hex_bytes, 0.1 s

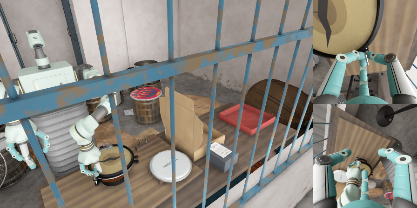R -466 457 518, 0 100 0, -48 0 88, 74, tips 0 -45 146, 39 22 147, -39 22 147. L -322 672 634, 1 100 -1, 83 -1 -56, 1, tips 0 12 143, 7 -2 141, -2 -7 141. Base. Camera 822, -3 46 89, 100 6 0

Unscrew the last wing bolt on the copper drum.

8008008008008008007A88008008008008008008008008007F87FA7FE8077EA719FFE80081D80F82C7EE81C7DF7F0818800800800
